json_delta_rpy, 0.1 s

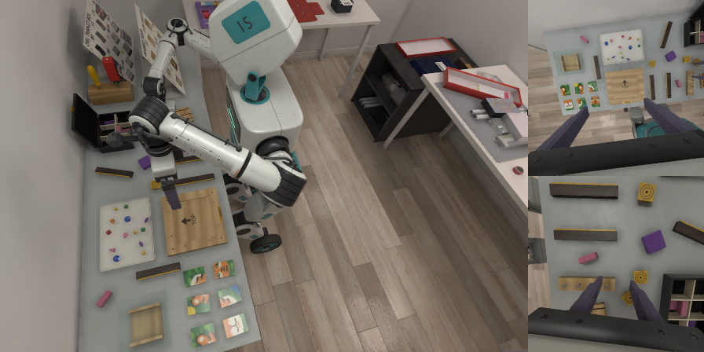R 403 -198 87, 1 0 -100, 99 -15 1, 63. L 379 275 426, 0 0 -100, 0 -100 0, 128. Base. Camera 320 694 1121, -23 -47 -85, -95 29 10

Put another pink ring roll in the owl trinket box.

{"right": {"position": {"x": -18.9, "y": 8.8, "z": -1.2}, "rotation": {"roll": -0.2, "pitch": 0.0, "yaw": 7.5}}}
